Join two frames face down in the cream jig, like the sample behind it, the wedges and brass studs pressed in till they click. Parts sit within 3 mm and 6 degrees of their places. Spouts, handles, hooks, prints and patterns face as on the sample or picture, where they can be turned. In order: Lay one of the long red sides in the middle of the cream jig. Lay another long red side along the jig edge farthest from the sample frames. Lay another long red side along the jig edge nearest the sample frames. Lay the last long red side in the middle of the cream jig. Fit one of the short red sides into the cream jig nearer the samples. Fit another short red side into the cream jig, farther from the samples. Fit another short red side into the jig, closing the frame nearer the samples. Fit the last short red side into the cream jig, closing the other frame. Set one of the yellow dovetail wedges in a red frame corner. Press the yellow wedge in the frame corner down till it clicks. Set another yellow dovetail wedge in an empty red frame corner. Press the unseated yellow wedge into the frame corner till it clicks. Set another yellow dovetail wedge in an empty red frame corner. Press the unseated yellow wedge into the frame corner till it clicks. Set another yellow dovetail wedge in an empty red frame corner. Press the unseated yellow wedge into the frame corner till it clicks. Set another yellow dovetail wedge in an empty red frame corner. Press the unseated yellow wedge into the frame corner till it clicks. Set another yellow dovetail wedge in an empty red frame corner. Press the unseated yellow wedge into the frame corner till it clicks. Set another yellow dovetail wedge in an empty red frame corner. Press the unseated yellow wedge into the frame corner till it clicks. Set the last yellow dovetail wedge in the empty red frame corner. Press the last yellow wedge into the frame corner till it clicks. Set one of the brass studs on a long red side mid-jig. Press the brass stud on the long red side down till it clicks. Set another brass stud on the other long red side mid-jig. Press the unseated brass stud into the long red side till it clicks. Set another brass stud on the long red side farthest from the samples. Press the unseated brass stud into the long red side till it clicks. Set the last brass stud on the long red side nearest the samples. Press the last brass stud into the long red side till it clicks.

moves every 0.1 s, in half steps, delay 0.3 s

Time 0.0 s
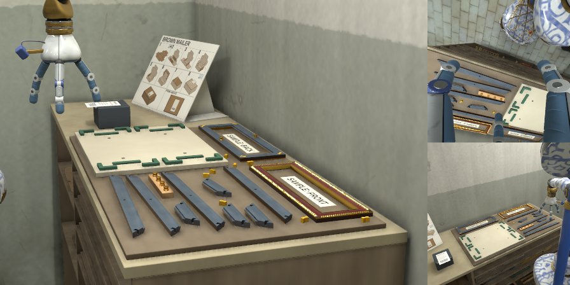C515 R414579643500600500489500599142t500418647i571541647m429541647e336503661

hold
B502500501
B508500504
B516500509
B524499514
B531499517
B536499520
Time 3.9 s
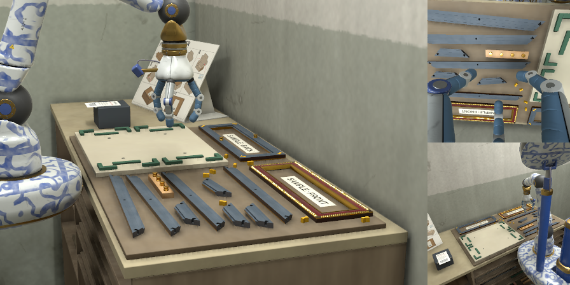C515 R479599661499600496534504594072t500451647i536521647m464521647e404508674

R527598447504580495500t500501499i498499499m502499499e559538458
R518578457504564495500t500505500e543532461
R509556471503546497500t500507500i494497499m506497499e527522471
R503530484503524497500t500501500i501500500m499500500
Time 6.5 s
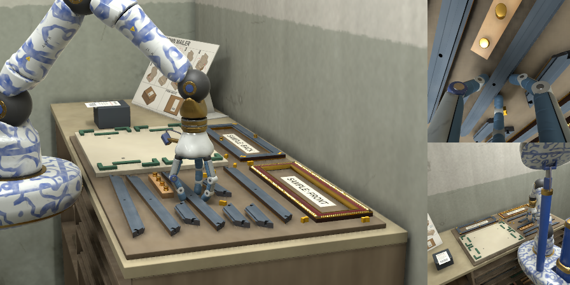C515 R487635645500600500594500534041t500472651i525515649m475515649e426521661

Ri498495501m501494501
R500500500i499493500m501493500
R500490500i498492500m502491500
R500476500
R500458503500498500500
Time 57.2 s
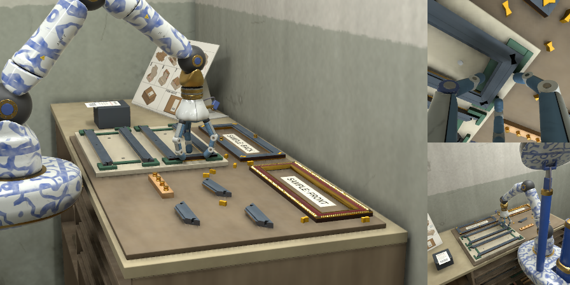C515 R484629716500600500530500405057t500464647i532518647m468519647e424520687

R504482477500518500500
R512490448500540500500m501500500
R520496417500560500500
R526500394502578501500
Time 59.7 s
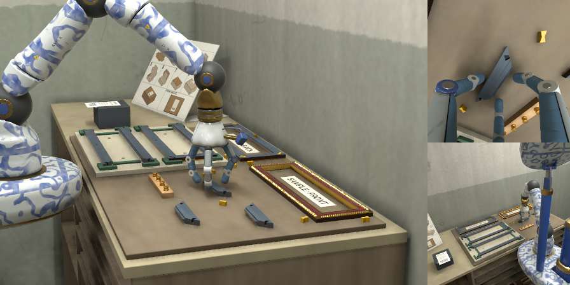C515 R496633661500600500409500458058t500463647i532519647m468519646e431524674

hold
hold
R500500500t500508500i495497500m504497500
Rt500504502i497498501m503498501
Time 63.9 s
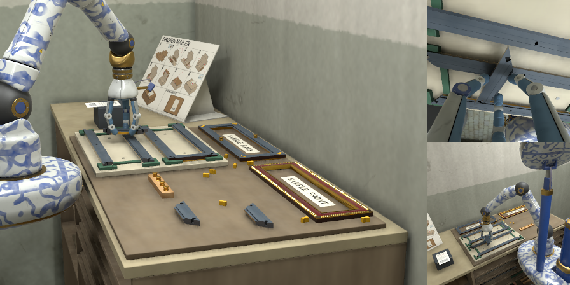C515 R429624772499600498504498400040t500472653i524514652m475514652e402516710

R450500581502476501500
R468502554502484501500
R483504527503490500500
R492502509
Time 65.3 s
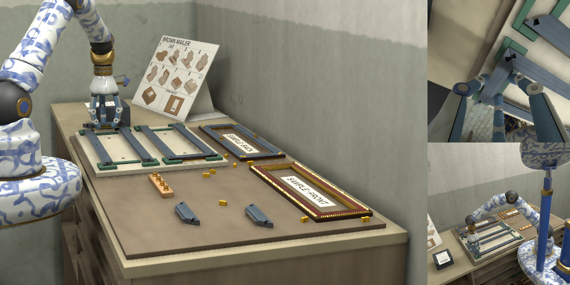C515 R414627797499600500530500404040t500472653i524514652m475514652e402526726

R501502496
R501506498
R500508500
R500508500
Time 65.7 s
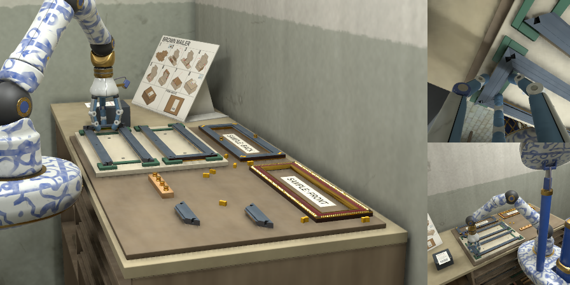C515 R414628796499600500530500404040t500472653i524514652m475514652e402526725

hold
R500502500
hold
hold
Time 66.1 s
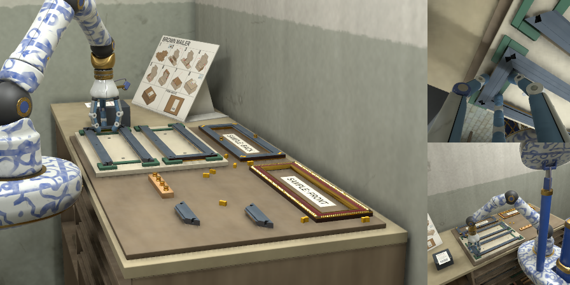C515 R414629796499600500530500404040t500472653i524514652m475514652e402527726

Rt500504499i499497500m501497500
Rt500501500i499500500m501500500
Rt500499500i501501500m499501500
Rt500499499i502501499m498501499
Rt500498499i503501499m497501499
Rt500498499i504502500m496502500
Rt500498497i503502498m497501498
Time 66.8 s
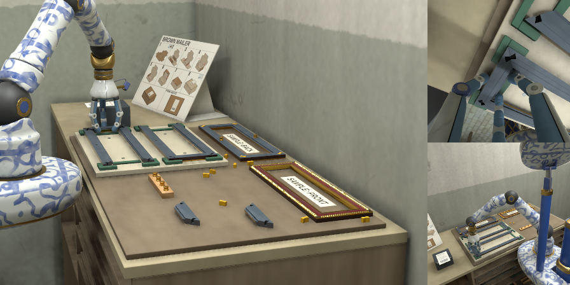C515 R414629796500600500530500404042t500470653i524514652m475515652e402527726

Rt500499496i504502496m496502496
Rt500497496i505503496m495503496
Rt500495497i506503497m494504497
Rt500496498i503502499m497502499
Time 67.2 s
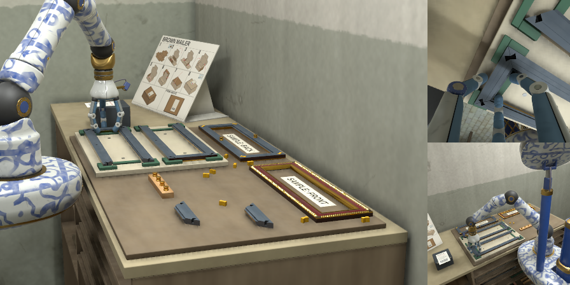C515 R414630796499600500530500404047t500468650i527516649m472516649e402527726

Rt500499500m501500500
R500494500t500501500i499499500m502499500
R500486500
R501482496500502500500
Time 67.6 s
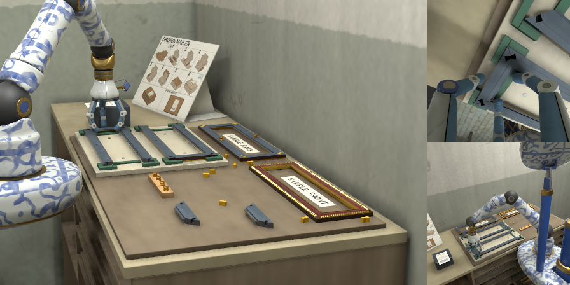C515 R414630796499600500530500404057t500464647i532518647m468519647e402527726

R504480485500504500500
R513486459500510500500
R528492427500518500500
R538498402499526502500
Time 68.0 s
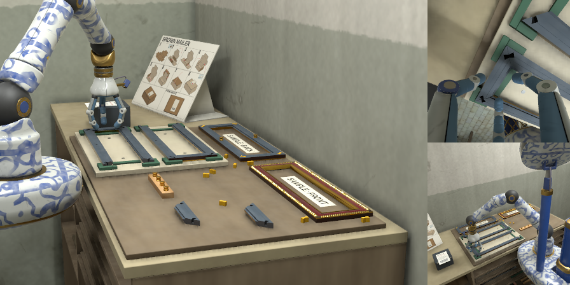C515 R414626795499600500528500404055t500465647i531517647m469518647e401525724

R545500384499530502500
R546500377500530500500
R546498374498530499500
R547500375497532500500
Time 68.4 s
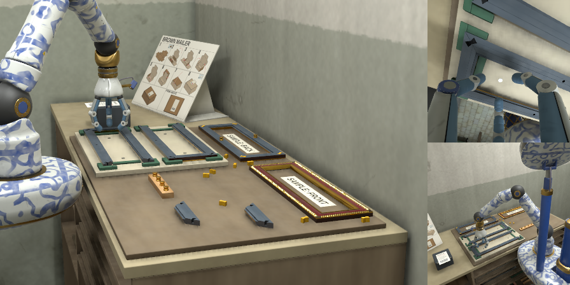C515 R422625775499600500511500401054t500465647i531517647m469518647e400516711

R547500375497532500500
R547500375497532500500
R547500375499530502500
R549500376499530502500
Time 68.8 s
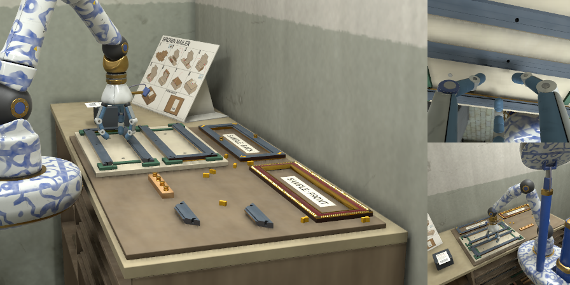C515 R432625748499600501487501401054t500465647i531517647m469518647e397509697

R547500375497532500500
R547500375497532500500
R547498375497530500500
R549498376498530499500
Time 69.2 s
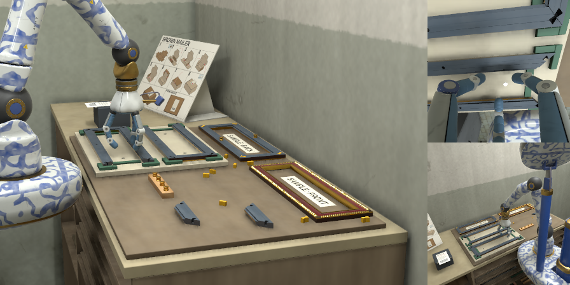C515 R442625721499600501464501407054t500465647i531517647m469518647e394506686

R549500376498530499500
R548500374497532500500
R550500372497532500500e530506473
R550500375496530499500
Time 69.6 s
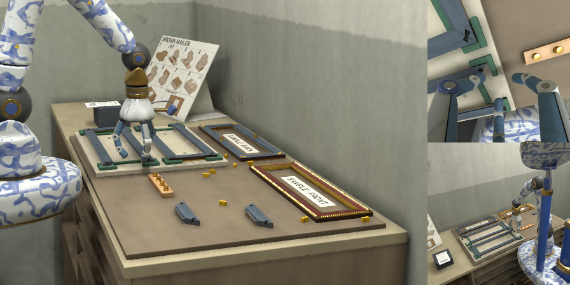C515 R452625694499600502443501418054t500465647i531517647m469518647e395506680

R548500374497530500500
R549500376498530499500
R550500375498530499500
R548498374497532500500
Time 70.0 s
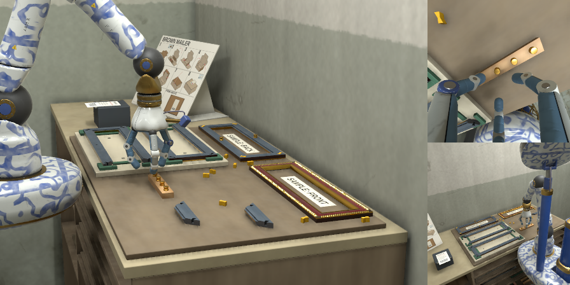C515 R462625666498600501425500433054t500465647i531517647m469518647e403508674

R548498374497532500500
R547500378498530499500
R545500384498528499500e550536453
R537506403498524499500e542534457
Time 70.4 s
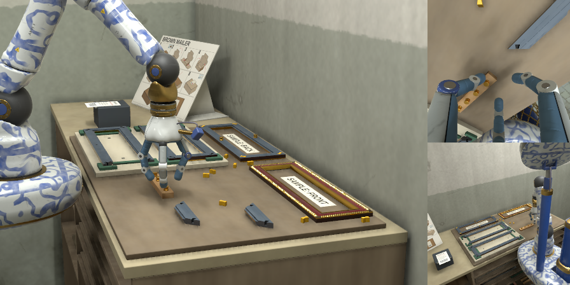C515 R472625639498600501412499453054t500465647i531517647m469518647e415513667

R527516434498516499500e534530469
R517522464498510499500
R507522485
R501516498
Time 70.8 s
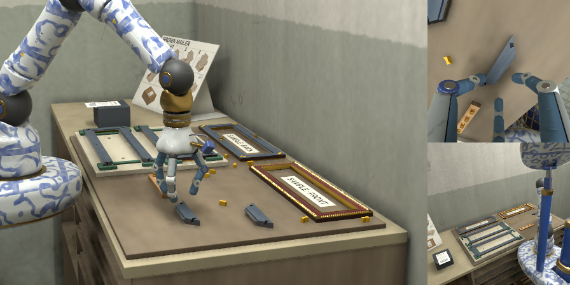C515 R480627618499600502405499469054t500465647i531517647m469518647e424521658

hold
hold
R500500500
hold
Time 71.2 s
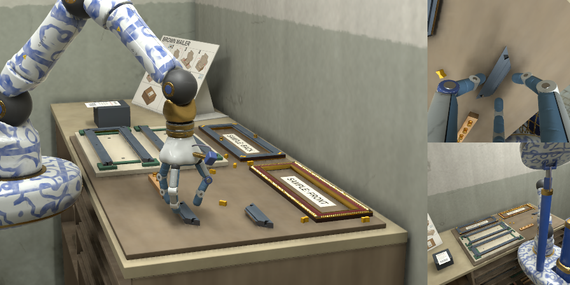C515 R480630617499600501404500471054t500465647i531517647m469518647e426523657

R500506500498500499500t500498500i501501500m499501500
R500516500497498500500
R500520500497498500500
R500518500m499500500
R500512500
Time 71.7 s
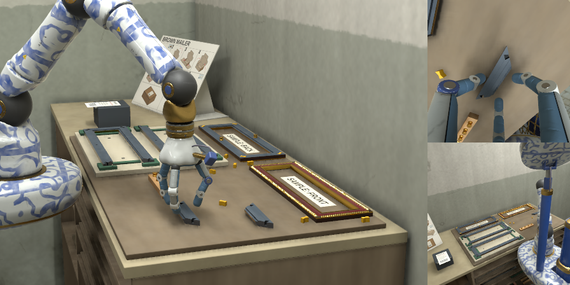C515 R480631616500600500404500471056t500464647i531518647m469518647e427523657

hold
hold
hold
Rt500504502i497498501m503498501
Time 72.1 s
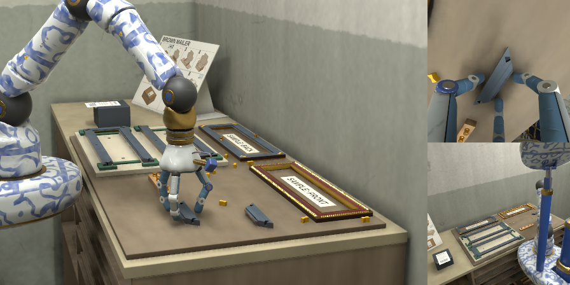C515 R480635616499600500405499470057t500463647i531518647m468518647e428524657

hold
Rt500504502i497498501m503498501
Rt500504502i496498501m504498501
Rt500505501
Rt500505501i496498501m504498501
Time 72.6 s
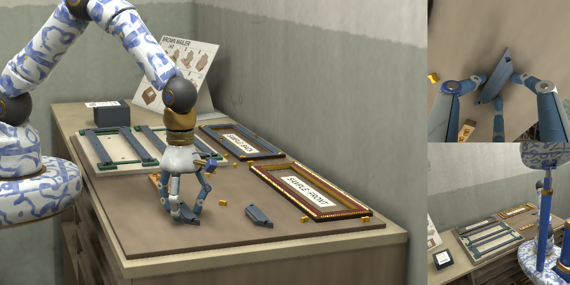C515 R480635616499600500405499470051t500467649i529517648m470517648e428524657

Rt500507500i496498501m504498501
Rt500507500
Rt500507500i497497501m503497501
Rt500509499
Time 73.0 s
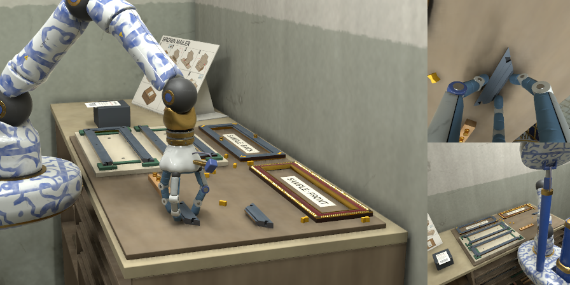C515 R480635616499600500405499470042t500472651i525515649m474515649e428524657

Rt500509498i498495501m502495501
Ri498494501
R498500499i499493500m502493500
R498492499i498492499m502492499
R500478500
R500464503
